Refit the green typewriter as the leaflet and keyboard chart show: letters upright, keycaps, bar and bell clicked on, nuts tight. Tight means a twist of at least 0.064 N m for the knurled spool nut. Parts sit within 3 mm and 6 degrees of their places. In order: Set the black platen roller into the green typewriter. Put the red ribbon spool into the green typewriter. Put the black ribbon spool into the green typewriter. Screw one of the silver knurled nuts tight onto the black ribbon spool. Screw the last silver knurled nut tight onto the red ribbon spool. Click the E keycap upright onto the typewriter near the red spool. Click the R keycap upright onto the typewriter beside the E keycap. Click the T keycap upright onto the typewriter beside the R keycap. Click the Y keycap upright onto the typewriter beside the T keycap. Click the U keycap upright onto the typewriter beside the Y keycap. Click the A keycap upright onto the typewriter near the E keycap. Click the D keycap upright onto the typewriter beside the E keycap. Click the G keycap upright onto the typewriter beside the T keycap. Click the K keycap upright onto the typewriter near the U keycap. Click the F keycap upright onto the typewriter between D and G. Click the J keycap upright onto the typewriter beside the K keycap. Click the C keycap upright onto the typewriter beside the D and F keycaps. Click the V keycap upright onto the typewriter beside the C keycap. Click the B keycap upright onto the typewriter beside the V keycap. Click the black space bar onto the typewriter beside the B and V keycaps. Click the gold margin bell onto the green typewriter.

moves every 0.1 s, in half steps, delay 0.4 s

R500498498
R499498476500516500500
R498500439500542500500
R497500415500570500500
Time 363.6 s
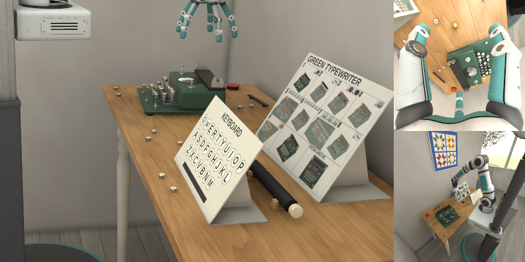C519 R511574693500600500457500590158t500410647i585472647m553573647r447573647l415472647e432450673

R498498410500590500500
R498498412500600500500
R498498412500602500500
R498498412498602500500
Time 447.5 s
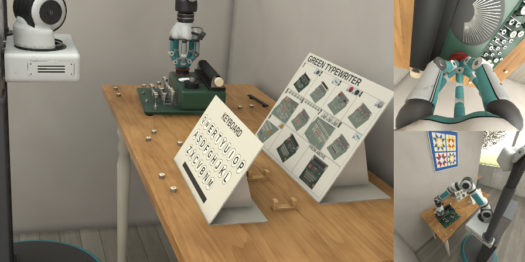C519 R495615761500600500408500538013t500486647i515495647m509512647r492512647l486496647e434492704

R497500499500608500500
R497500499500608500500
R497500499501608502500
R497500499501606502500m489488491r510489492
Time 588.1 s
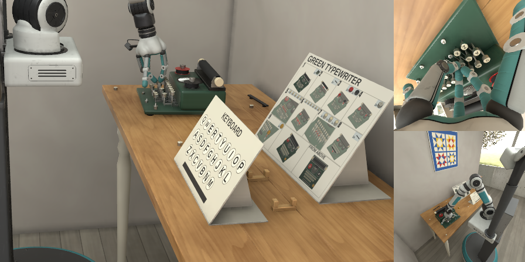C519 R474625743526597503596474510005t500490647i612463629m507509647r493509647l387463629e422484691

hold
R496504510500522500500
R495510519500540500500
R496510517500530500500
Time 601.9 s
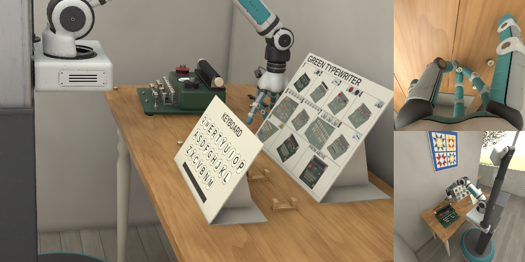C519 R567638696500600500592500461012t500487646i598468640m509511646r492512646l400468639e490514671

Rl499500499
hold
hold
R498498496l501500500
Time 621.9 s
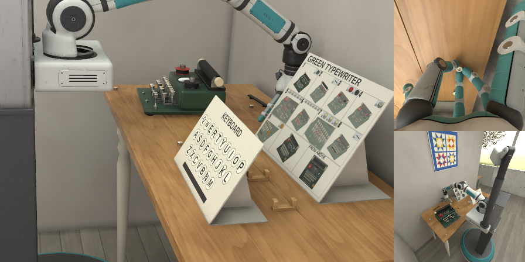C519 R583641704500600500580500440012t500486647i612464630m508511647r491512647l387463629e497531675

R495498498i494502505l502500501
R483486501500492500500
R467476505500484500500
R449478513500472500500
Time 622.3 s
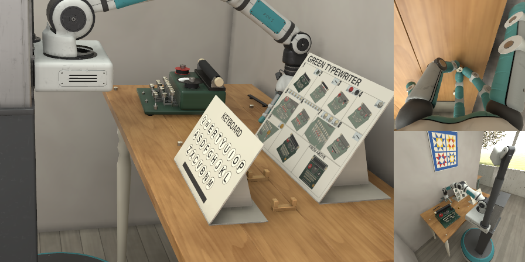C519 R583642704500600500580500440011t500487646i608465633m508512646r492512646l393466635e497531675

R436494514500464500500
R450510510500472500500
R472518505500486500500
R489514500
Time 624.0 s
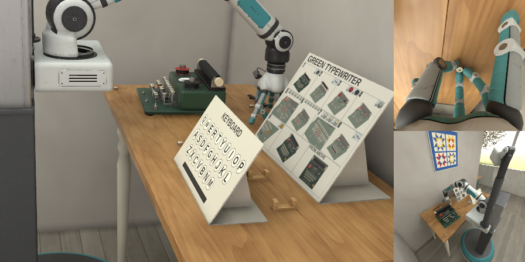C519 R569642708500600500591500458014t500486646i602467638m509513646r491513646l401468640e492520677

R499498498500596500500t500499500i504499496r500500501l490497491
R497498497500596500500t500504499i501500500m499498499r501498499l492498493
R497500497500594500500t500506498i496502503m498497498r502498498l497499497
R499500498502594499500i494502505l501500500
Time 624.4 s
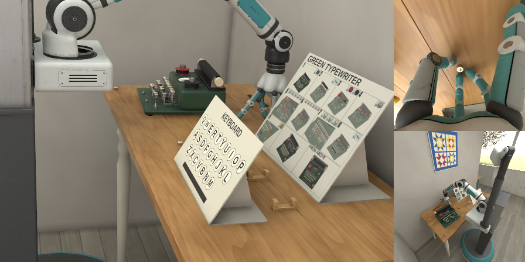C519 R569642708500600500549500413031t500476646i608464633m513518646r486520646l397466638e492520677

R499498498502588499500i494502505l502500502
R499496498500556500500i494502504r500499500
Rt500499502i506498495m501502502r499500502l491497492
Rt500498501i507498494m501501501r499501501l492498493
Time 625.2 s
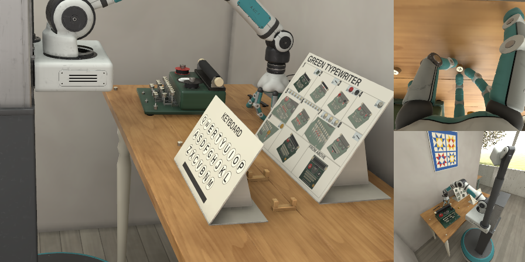C519 R569642708500600500440500420025t500480645i605466635m512516645r487517645l393465635e492520677

Rt500503499i494502505
R497498499i494502505l505502504
Rt500497502i506498495m502503501r499501501l495498496
Rm502503502
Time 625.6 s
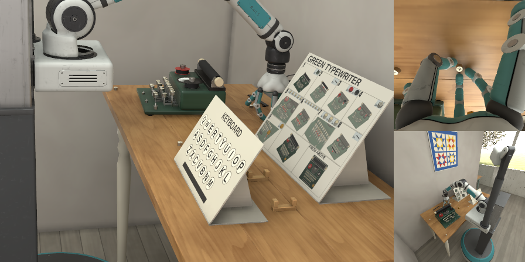C519 R569642707500600500440500420025t500480645i611464631m512516646r488517646l389464631e492520677

hold
Rr499501501
hold
R498498496500506500500t500503500m498498500r501498500
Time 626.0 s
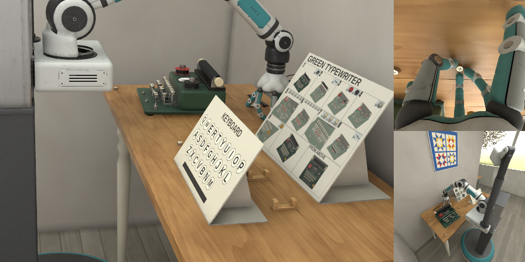C519 R569642708500600500440500420023t500480646i609465633m512516645r489516645l391464632e492520677

R498500496500516500500t500506500m496495500r503495500
R501500497500518500500t500507500m497496500r505492500
Rm497496500r503496500
Rt500505500m497496500r503496500
Rt500501499m499499499r501499499
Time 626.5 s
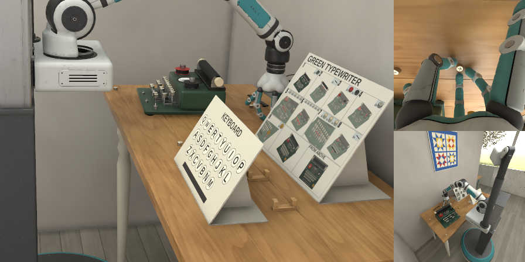C519 R569642708500600500439500421026t500479646i613463629m512517647r488517646l387463629e491520677

Rt500504498i498501502m498497498r503497498l502501502
Ri495502504l504502504
Rt500504498i494502505r503497498l506502505
R497486497i494502505m498497498l506502505
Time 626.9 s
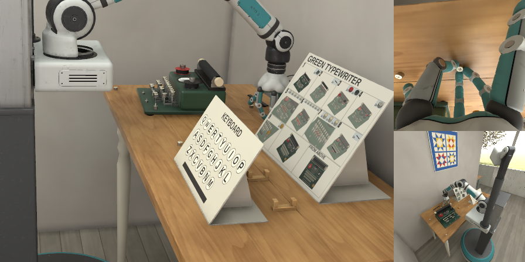C519 R570642707500600500433500426013t500486647i613463629m509512647r491512647l387463629e492520677

R497460497502496499500i494502505
R497424499501484497500i494502505l505502504
R493396499500468496500
R480382500499448492500
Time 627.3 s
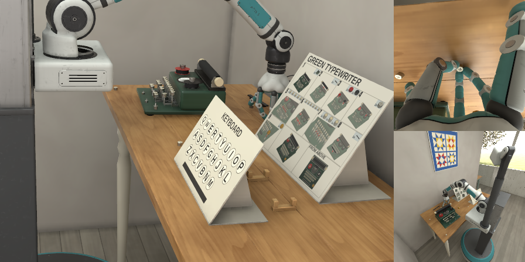C519 R570642707500600500433500426012t500487646i608465633m509512646r492511646l391465633e492520677

R462380503500430489500
R440392506497420488500
R416410507495418489500
R396436512493418490500
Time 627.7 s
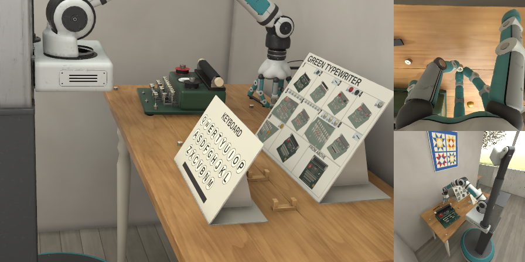C519 R569628708502600500443501418011t500487646i602467638m509512646r492511646l397467637e487511675

R382462513491418489500
R376484514490418487500
R374500515488418488500
R371510514486418488500
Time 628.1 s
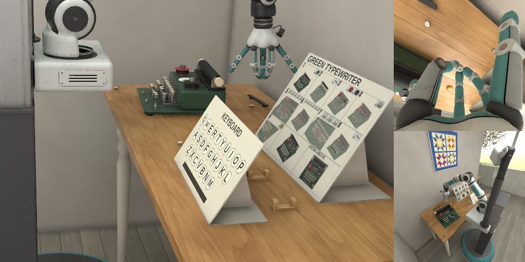C519 R557605709510599502496502400011t500487646i601467639m509512646r492511646l398467638e469492671

R371514514486420488500
R373518513484420487500
R376522514481420486500
R380532514481422486500
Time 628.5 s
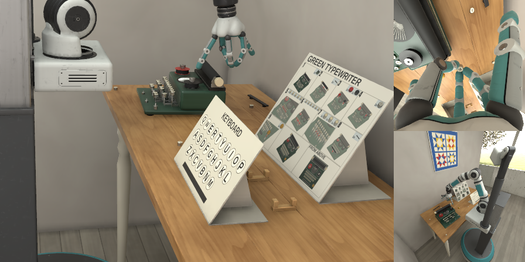C519 R531600713519598503555492417011t500487646i601467639m509512646r492511646l398467638e448480667

R384546513481426486500
R400560510482438488500
R425572508486456493500
R454574504492474497500
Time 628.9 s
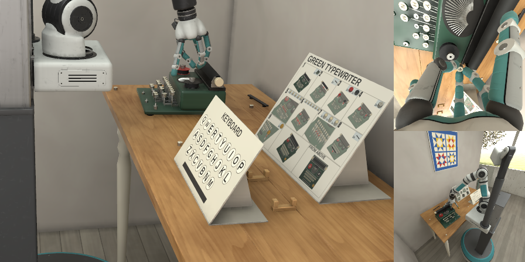C519 R503604716527596505591476465011t500487646i601467639m509512646r492511646l398467638e432475662

R478562500497488499500
R493540499
R497518499
R499502498
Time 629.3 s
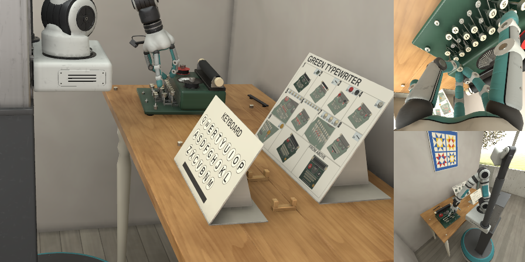C519 R482617719534594506593466513011t500487646i601467639m509512646r492511646l398467638e429475665

hold
hold
R501502497498496501500
R503506497497492499500
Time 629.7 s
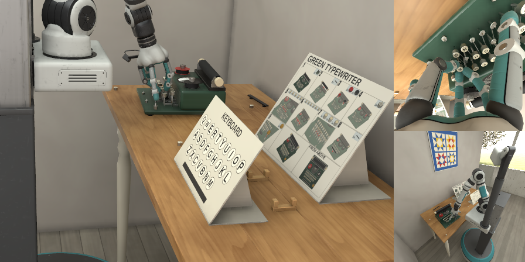C519 R479626720534594506592466518011t500487646i601467639m509512646r492511646l398467638e434478674

R501506497
R499506498500498500500
R499506498
R501506497
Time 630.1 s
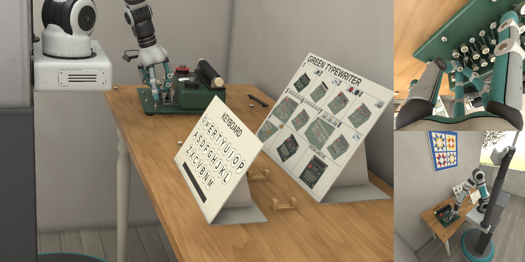C519 R479626719534594506592466519011t500487646i601467639m509512646r492511646l398467638e434478674

Rt500504498r501497499l501500500
hold
Rm497498499l502500501
Rl503501502
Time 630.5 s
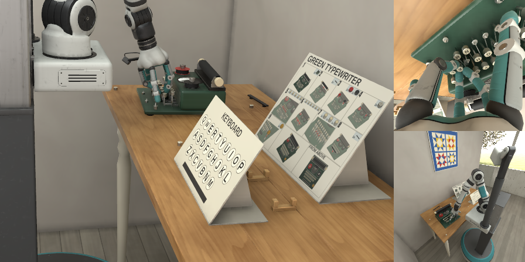C519 R480628719534594506591466522011t500487646i601467639m509512646r492511646l398467638e435478675

Rt500503498m498498499r501499499
Rt500501500m500499500l500500499
Rt500499500m501500500r500501500l498499499
hold
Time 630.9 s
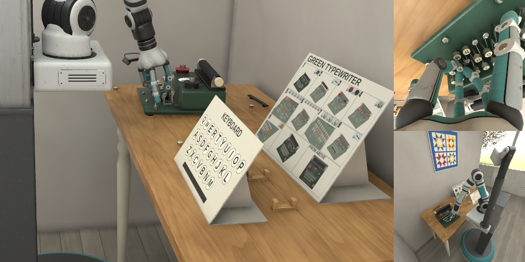C519 R480628719534594507591466522011t500487646i601467639m509512646r492510646l399467639e435479676

Rt500499499m501501499r499501500
R499502498500498500500m501502499r498502500
Rt500497500m502503500r497504501
Rt500498500
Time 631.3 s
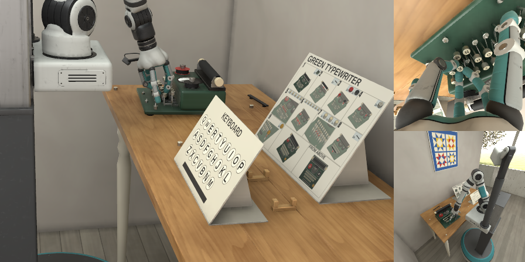C519 R480628719534594507591466522012t500486647i601467639m509512647r493510646l401468640e435479676

R501500497m500501500r496505501
Rt500499500r496505502
Rm499499500r496506503
Rt500498501i504499497m500501501r495507504l494498496
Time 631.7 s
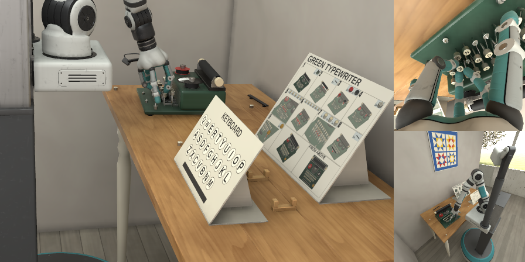C519 R480629719534594507591465523014t500484646i601467639m511513646r492510645l399467639e435479676

R498486496t500502501i512496490m498498501r499502503l488496490
R496464495t500503501m497497500r500500502
R496466491499502507500t500505500m497496500r502498501
R500486480498508516500t500505500m496495500r503496500
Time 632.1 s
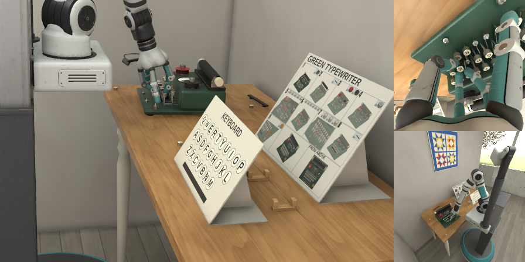C519 R479629719534594507591465523016t500483646i601467639m511514646r492511644l399467639e435479676

R504500483500510515500t500501500m499499500r501499500
R503502492501504508500t500504498i499500501m497496498r503497498l501501501
Rt500502500i500500499m498498500r502498500l500500499
Rt500502499i499500500m498498499r501498499l501500500
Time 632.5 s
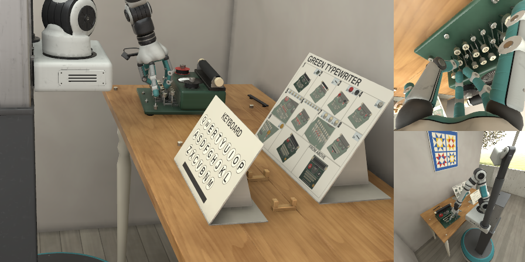C519 R479624718532594506592467522013t500486647i612464630m509512647r491512647l388464630e432476671

Rt500503499i498501502m497497498r502497498l504501503
R492502506500512500500t500500501i502499498m499499500r501499500l499500499
R480506519500532500500t500499501i503499497l499500499
R481510521500532500500i504499496
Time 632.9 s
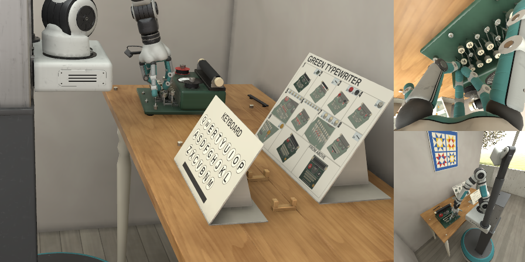C519 R479624716525597505595474519007t500489646i613463630m507509647r493510646l388464630e433476669

R491512510
R502508499m499500499
R507504495i502499498l500500501
R507500497
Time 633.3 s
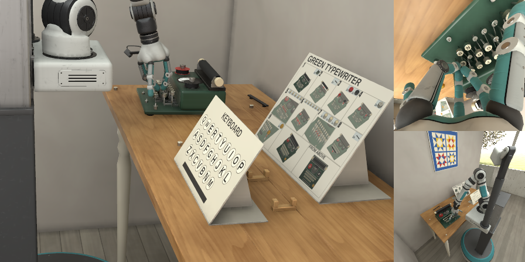C519 R477625718526597502596474508005t500491646i610464632m507508647r492508647l389464630e433477672

R506500499l499500500
R508500499i504499496r502501500
R508500499r502502500
R506498498
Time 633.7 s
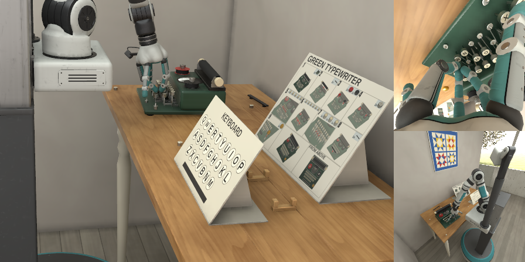C519 R477627720526597500597474502004t500490646i610465632m507508647r493508647l388464629e434478675

R503494497r502503501
R502488490500488500500r501502500
R503484477500470500500r501500500
R502486475500470500500
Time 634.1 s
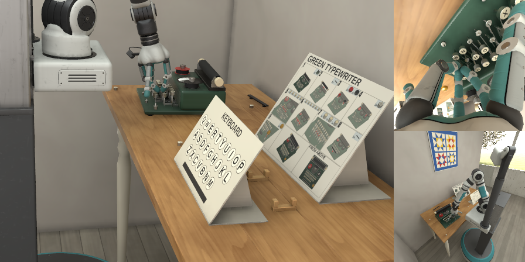C519 R478627720526597500597474502003t500490646i610464632m507507646r493506646l387464629e435478675

hold
R499498498500496500500
R500500500
hold
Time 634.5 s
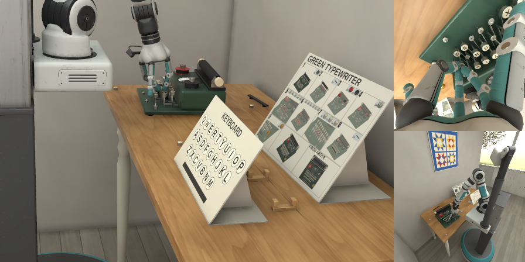C519 R479625718526597503596474512005t500490646i610464632m507508647r493508647l387464630e434477671

R499502503
R497508514
R496510517
R497510508
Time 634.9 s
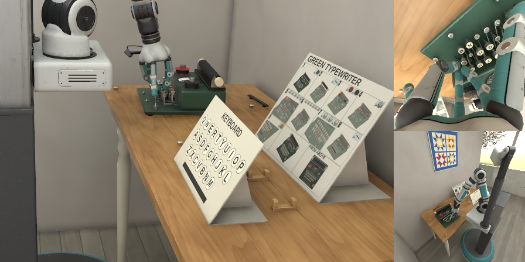C519 R479624717525597505595474519005t500490646i610464632m507508647r493508647l387464630e433476670

R499508503
R499508498
R499510498
R499514498
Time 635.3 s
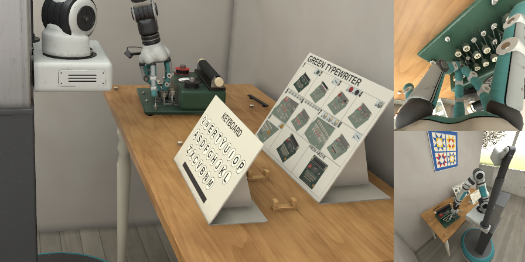C519 R479626719525597505595474519005t500490646i610464632m507508647r493508647l387464630e434477672

R499514498m498500500
Rr502501500
R501508497r503501500
R500498496
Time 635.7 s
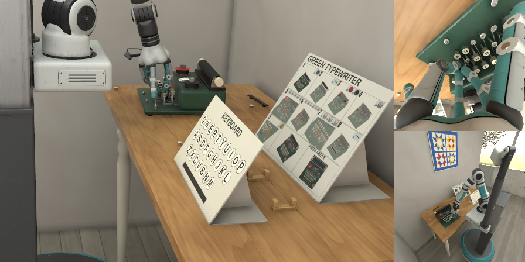C519 R479627719526597505595474519005t500490646i610464632m507508646r493508647l387464630e435478674

R502488488m498501500r504501500
R504482479m498500500r503500500
R502484480m499500500r501500500
R502492488
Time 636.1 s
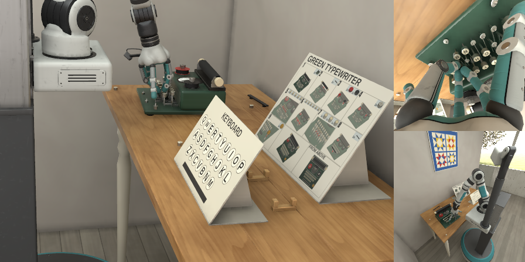C519 R479627720526596505595473519005t500490646i610464632m506508646r492508646l387464630e435478674

hold
hold
R499494498
R502472495502502499500t500496500m501502499r499502499
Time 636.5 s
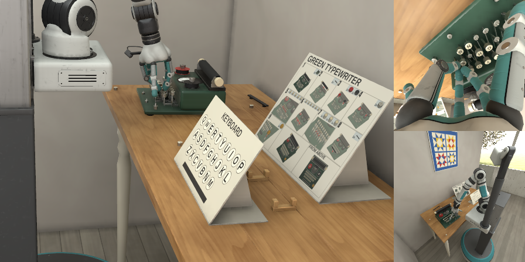C519 R479624717525597505595474519005t500490646i610464632m507509648r493509647l387464630e433477670

R511446489503504501500t500493500m503505499r497505499
R534428472503512503500t500490500m505508499r495508499
R557426456504522505500t500489500m506510500r494510500
R581444439504532509500t500489500m507510500r493510500
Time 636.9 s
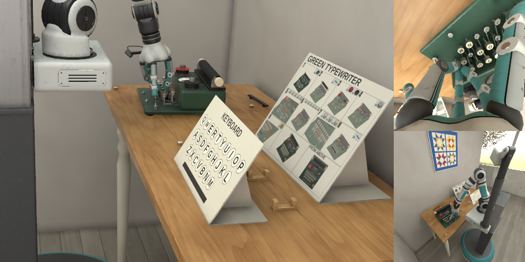C519 R479624717525597505595474519006t500490646i610464632m507509648r493509647l387464630e433476670

R596468431505536511500t500489500m507510500r493510500
R605486429507538510500t500489500m507510500r493510500
R606498428506540508500t500489500m507510500r492510500
R611502433503540507500t500489500m507510500r492510500
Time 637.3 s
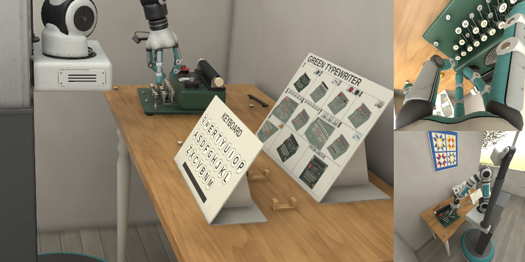C519 R486610711524597505597476509022t500480646i610464632m511515646r489515646l387464630e427473657

R617504443501540508500t500491500m506508500r494508500
R622504454501540508500
R624504464501540508500
R625502477501540508500
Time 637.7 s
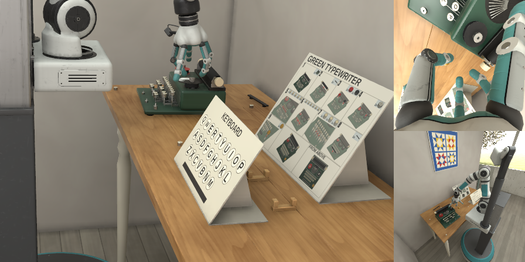C519 R508606697517598505597484481050t500466646i610464632m519527646r481527646l387464630e433474657

R625504488501540508500
R626510494501540506500
R621520498501538506500
R611544500501538506500
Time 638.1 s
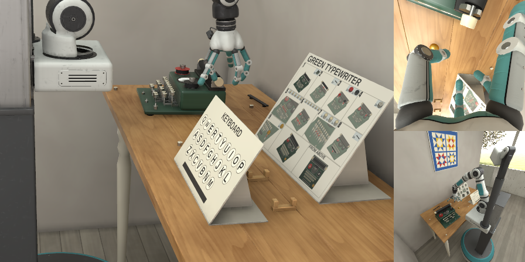C519 R534607687511599502588492453069t500457646i610464632m525534646r475534646l387464630e452480660

R596568500501536506500
R568584501500528504500
R539586501500520500500
R515572500499510498500
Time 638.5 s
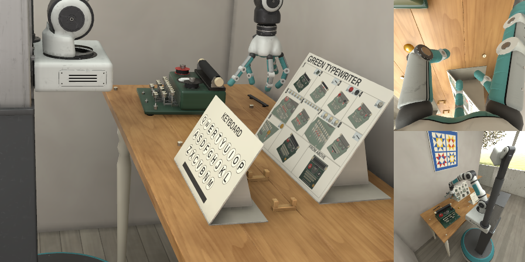C519 R561609685504600501570498429070t500457646i610464632m525535646r475535646l387464630e474494663

R504554500499504498500
R500528500
R497508499
hold
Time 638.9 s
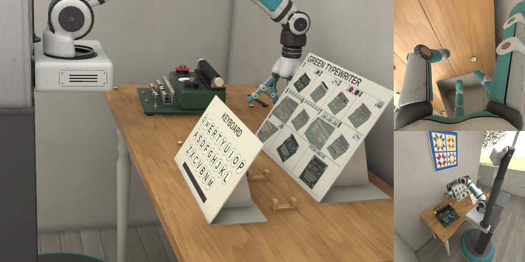C519 R577626686499600500553500415070t500457646i610464632m525535646r475535646l387464630e491513665

R499498498
R499500498
R498510496
R498520496
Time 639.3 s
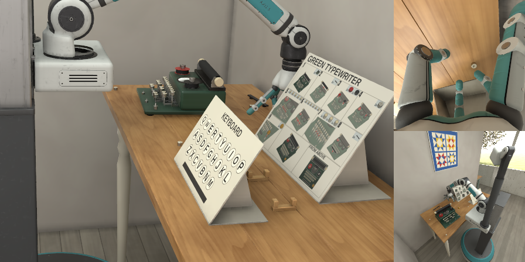C519 R578634686500600500551500414070t500457646i610464632m525535646r475535646l387464630e493517666

R498522496
R499518498
R499512498
R497508499
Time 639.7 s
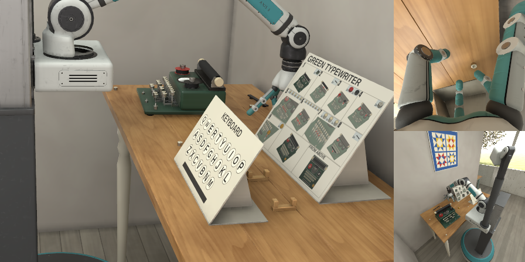C519 R578635686500600500552500414070t500457646i610464632m525535646r475535646l387464630e493517666

R493504505
R487502510m501500501r500500501
R481502517
R475502524
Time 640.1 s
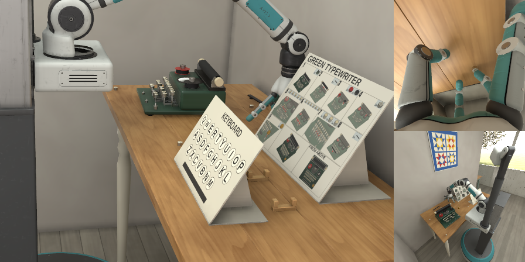C519 R578639686500600500552500414070t500457646i610464632m525535646r475535646l387464630e495520666

R472502525
R472504525m500498501
R473504524m500497501
R473504524
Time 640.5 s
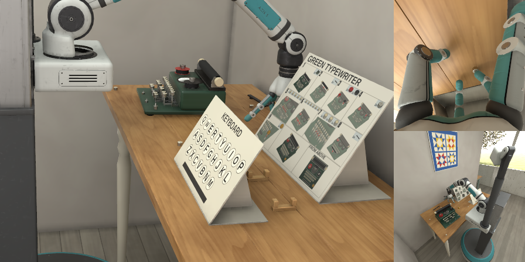C519 R576639688501600500552499414071t500457646i610464632m525536646r475535647l387464630e494519667

R478504520m499496500
R482502514
R487498505m499496500
R494490501
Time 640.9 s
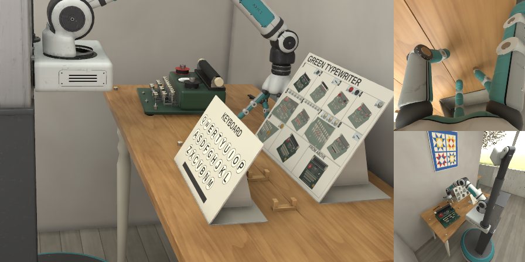C519 R571639693501600499552499414071t500457646i610464632m526537647r475535647l387464630e492516670

R497478499
R499472498m500501500
R497480497
hold
